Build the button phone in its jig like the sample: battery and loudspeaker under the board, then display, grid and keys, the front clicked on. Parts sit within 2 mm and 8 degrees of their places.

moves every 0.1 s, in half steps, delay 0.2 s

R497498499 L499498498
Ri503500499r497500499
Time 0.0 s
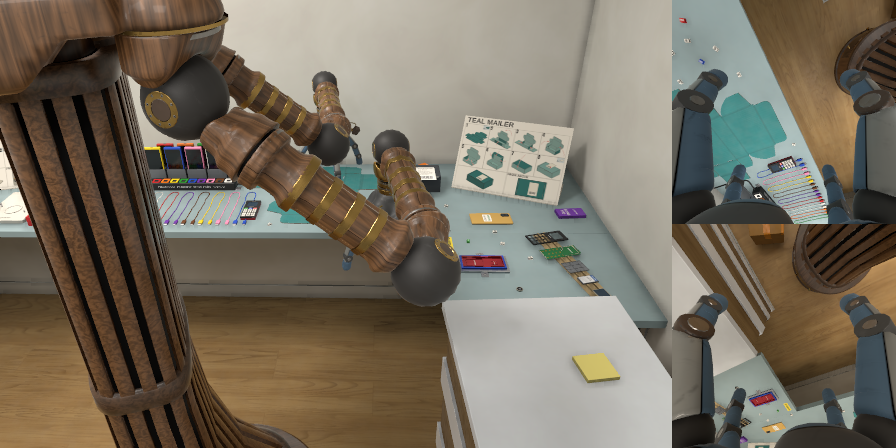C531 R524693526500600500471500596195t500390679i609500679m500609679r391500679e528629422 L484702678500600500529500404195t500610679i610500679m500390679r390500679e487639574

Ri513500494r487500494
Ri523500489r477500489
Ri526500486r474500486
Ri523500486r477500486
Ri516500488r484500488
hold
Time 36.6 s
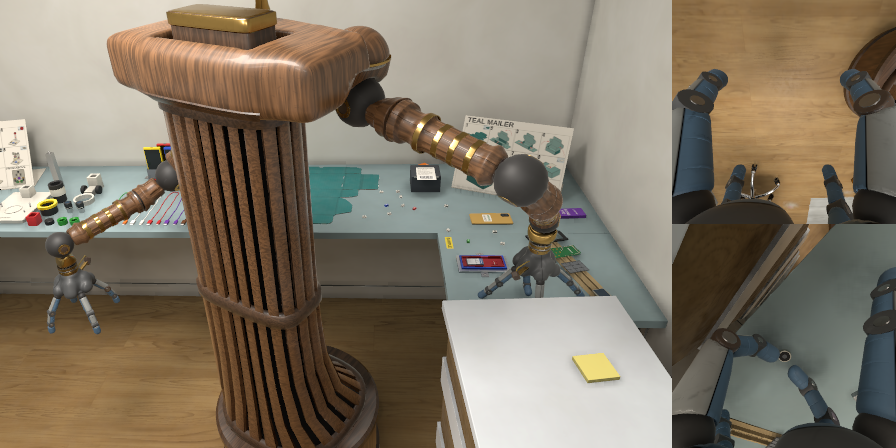C531 R634769572500600500506500600024t500478663i644500660m500522663r354500658e589634504 L272802611500600500575500566195t500610679i610500679m500390679r390500679e349705674

R498508501e504500505
R500504500
hold
hold
hold
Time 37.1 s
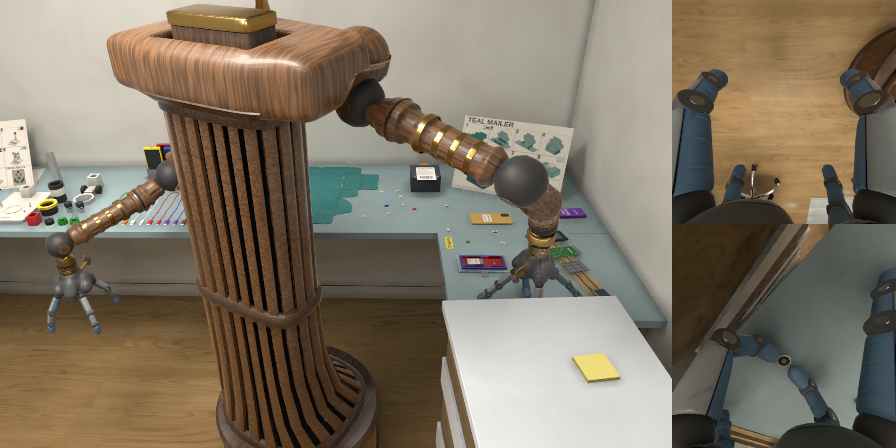C531 R633771572500600500506500600024t500478663i644500660m500522663r354500658e590635505 L272802611500600500575500566195t500610679i610500679m500390679r390500679e349705674

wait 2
Rt500505500i502500498m500495500
hold
Rt500505500m500495500
Rt500505500m500495500
Rt500505500m500495500
Rt500501499m500499499
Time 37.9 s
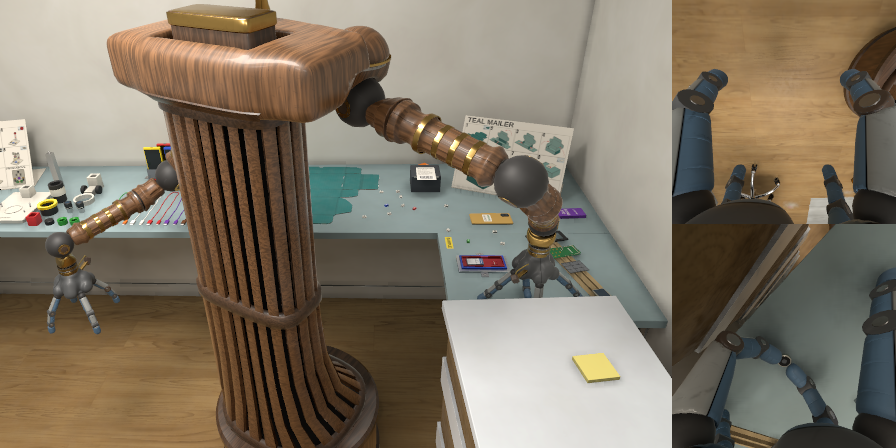C531 R633772572500600500506500600015t500483663i643500660m500517663r354500658e590635505 L272802611500600500575500566195t500610679i610500679m500390679r390500679e349705674

Rt500501498i501500499m500497497r503500503
Ri499500500r504500504
Ri499500501r505500505
Rr506500505
Ri502500499m500498499r503500502
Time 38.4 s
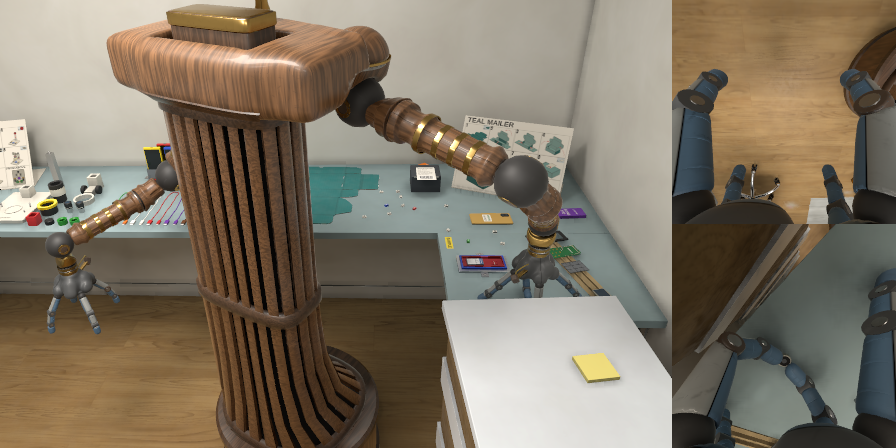C531 R633771572500600500506500600013t500484663i642500662m500516663r356500659e590635505 L272802611500600500575500566195t500610679i610500679m500390679r390500679e349705674

Rr501500500
Rr501500501
R498494501i498500501r502500502
R499482503i497500502
R496468515500494500500i496500503r501500501
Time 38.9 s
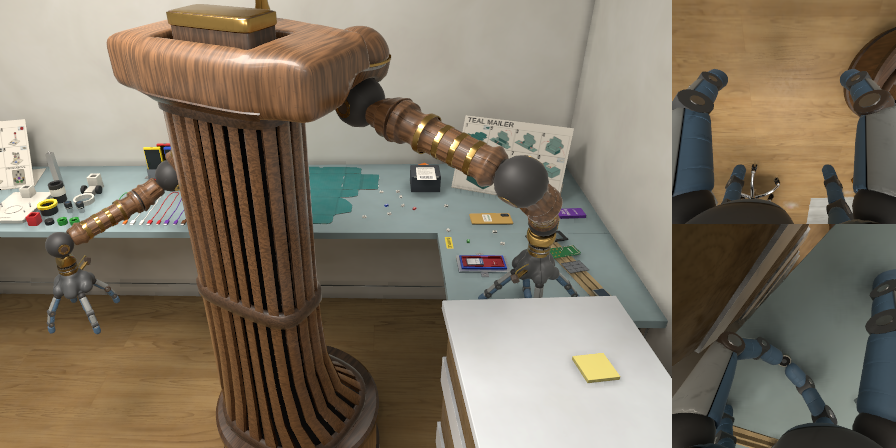C531 R633771572500600500506500600013t500484663i641500662m500516663r361500663e590635505 L272802611500600500575500566195t500610679i610500679m500390679r390500679e349705674

R490458537500486500500
R479464568500474500500r498500498
R470480596500458500500
R466494617500446500500e555500570
R465498624500438500500r501500501e563500588
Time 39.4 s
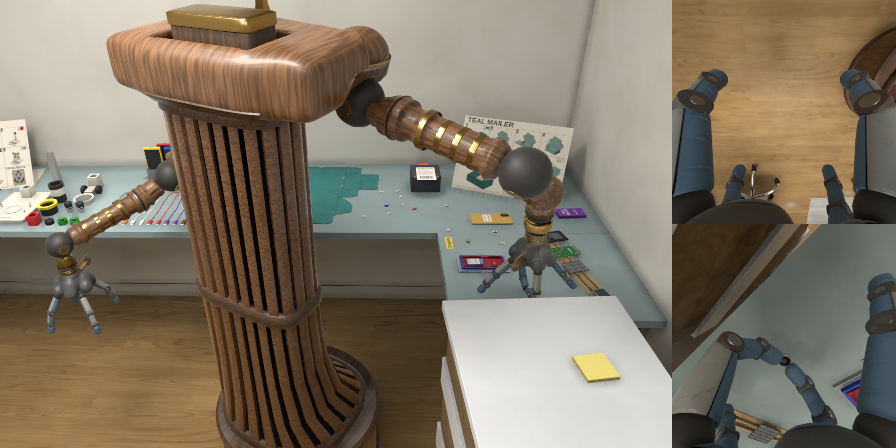C531 R631764580500600500495500600013t500484663i637500665m500516663r362500664e593630507 L272802610500600500575500566195t500610679i610500679m500390679r390500679e349705674

R463500621500438500500e558504593
R466500611501448502500e548504586
R472500591501462502500r500500499
R481500561500476500500
R489504531502488499500
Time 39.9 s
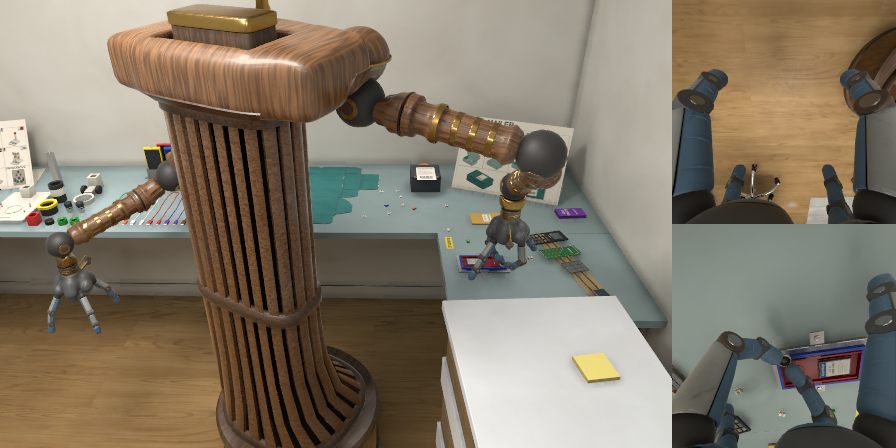C531 R622763612500600500444500583013t500484663i636500665m500516663r362500665e608630530 L272802611500600500575500566195t500610679i610500679m500390679r390500679e349705674

R496512511r501500501
R498514501
R499508498
R499504498
hold
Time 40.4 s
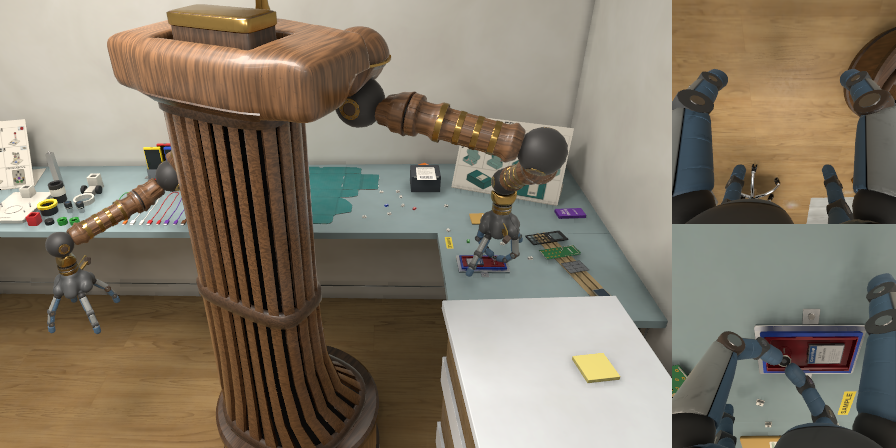C531 R619765621500600500435500576013t500484663i636500665m500516663r362500664e611633538 L272802611500600500575500566195t500610679i610500679m500390679r390500679e349705674

hold
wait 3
R498502501
R498504501
R500506500
R500508500
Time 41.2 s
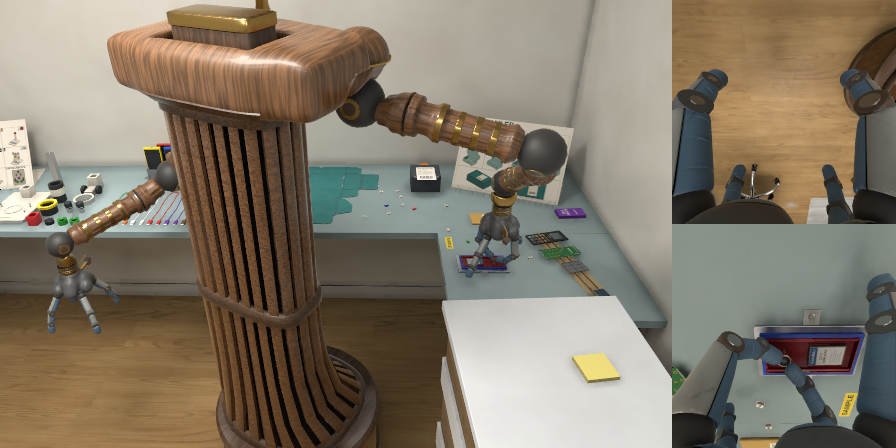C531 R619766621500600500435500576013t500484663i636500665m500516663r364500665e611634538 L272802611500600500575500566195t500610679i610500679m500390679r390500679e349705674

R497506499
R499502498
R499500498
hold
hold
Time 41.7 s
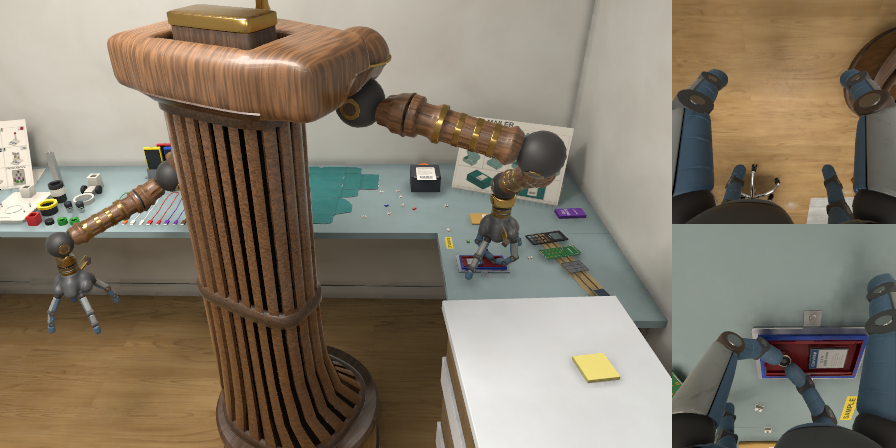C531 R619768621500600500435500576013t500484663i636500665m500516663r364500665e611635538 L272802611500600500575500566195t500610679i610500679m500390679r390500679e349705674

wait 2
Rt500501500m500499499
Rt500501500m500499500
Rt500499500m500501500
Rt500498500m500502500
Rt500497500m500503500
Ri504500497r496500497
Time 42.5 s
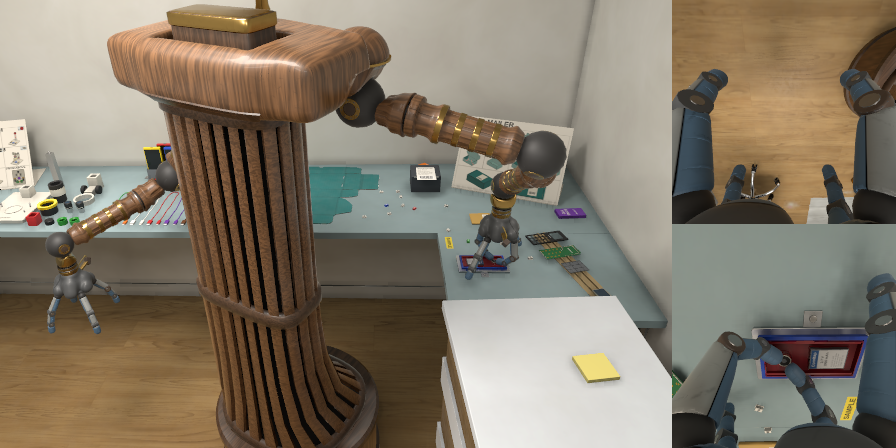C531 R619768621500600500435500576013t500484663i636500665m500516663r364500665e611635538 L272802611500600500575500566195t500610679i610500679m500390679r390500679e349705674

Ri507500495r493500495
Ri507500494r493500494
hold
Ri502500498
hold
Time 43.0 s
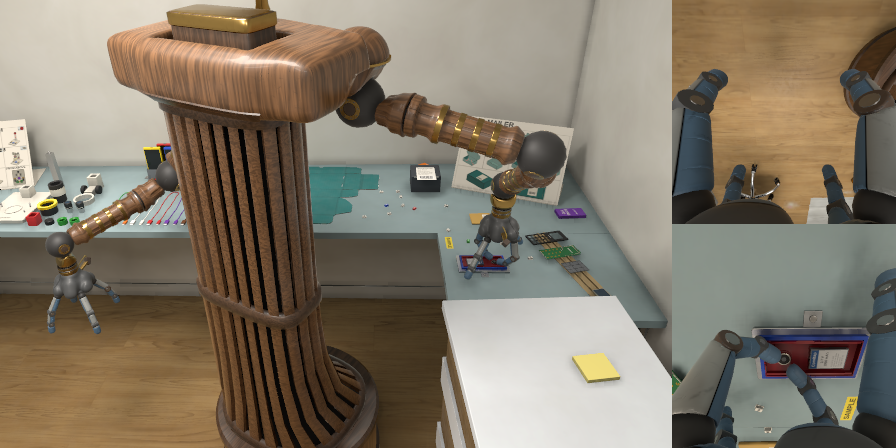C531 R619768621500600500435500576019t500481663i642500661m500519663r358500661e611635538 L272802611500600500575500566195t500610679i610500679m500390679r390500679e349705674

hold
R500488500t500495500i501500500m500505500r499500499
R504476500500502500500t500489500i501500499m500511500r498500499
R521472504500506500500t500485501i501500499m500516502
R543476509498510501500t500488503i501500499m500513503r499500499
R578484518499516503500
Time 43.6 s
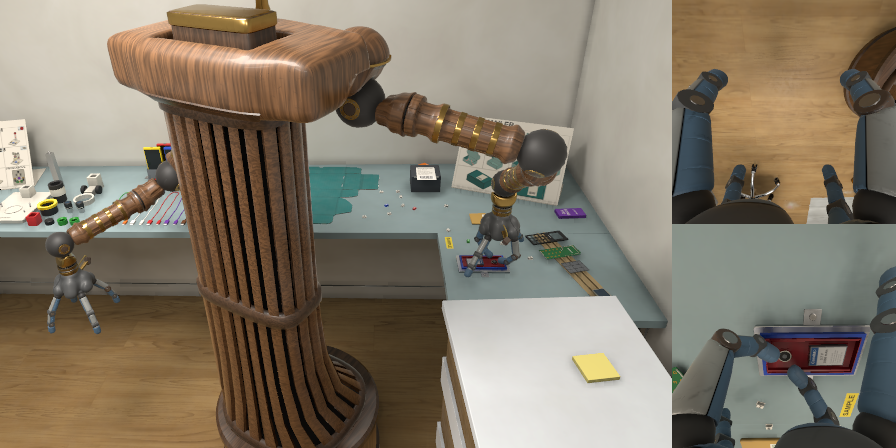C531 R620766621500600500435500576027t500476663i645500659m500523663r355500658e611634538 L272802611500600500575500566195t500610679i610500679m500390679r390500679e349705674

R604494522499522503500
R616500526497530503500e514516553
R620500526497536503500e516516563
R621498528499536503500
R618498525499534503500
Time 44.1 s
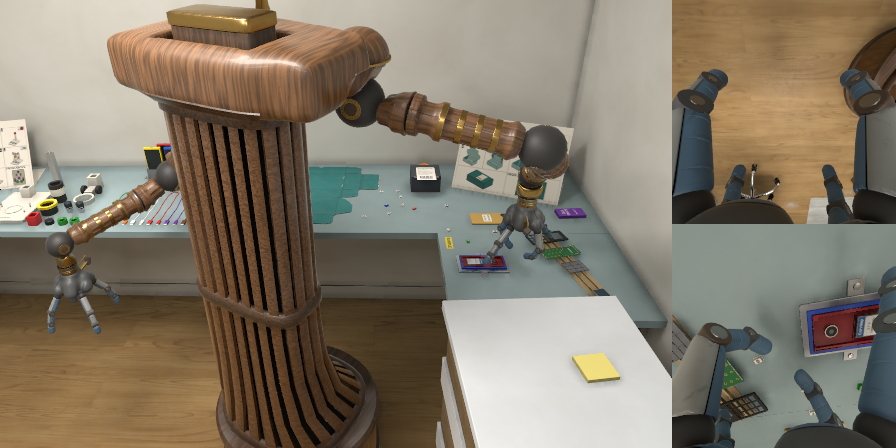C531 R642762626497600499450500587051t500465666i646500658m500535666r355500658e614634546 L272802611500600500575500566195t500610679i610500679m500390679r390500679e349705674

R610498522498528501500
R598498518497522499500
R567500514499514498500
R538504507501508497500e502508539
R516508502e500504520
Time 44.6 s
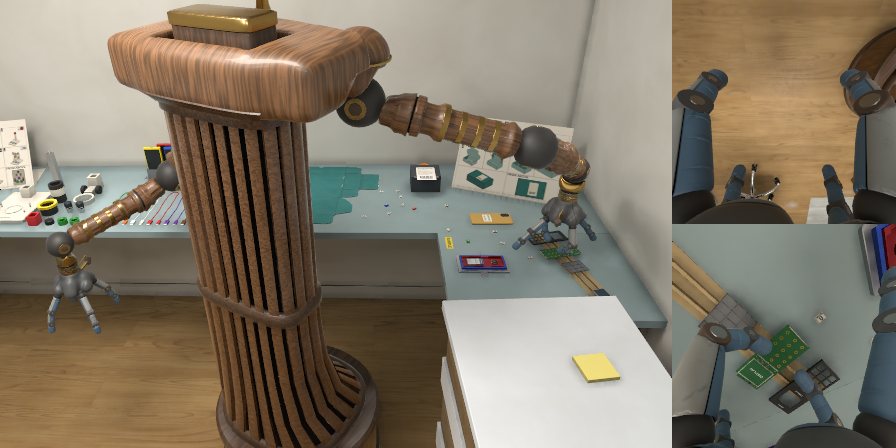C531 R673763633492600498478500597052t500464666i646500658m500536666r355500658e617643566 L272801611500600500575500566195t500610679i610500679m500390679r390500679e349705674

R504510500
R498510501
R498506501499500498500
hold
hold
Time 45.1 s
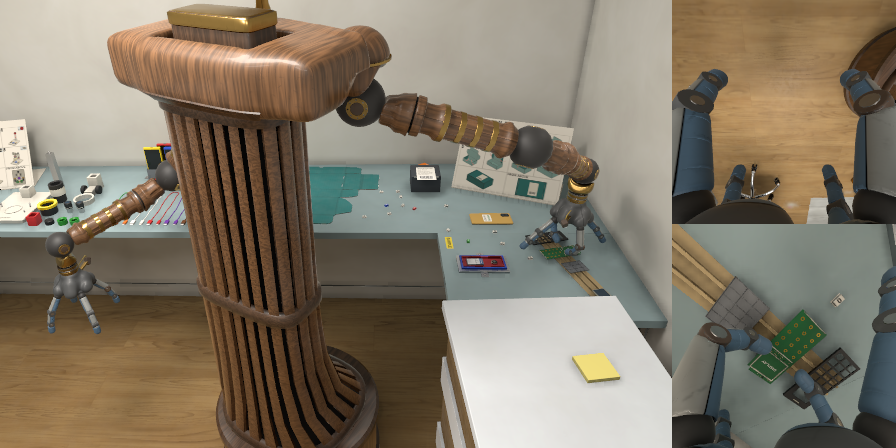C531 R679765634493600499481499598052t500464666i646500658m500536666r354500658e616646572 L272802611500600500575500566195t500610679i610500679m500390679r390500679e349705674

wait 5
R497498499
hold
hold
R498504496
R500510496
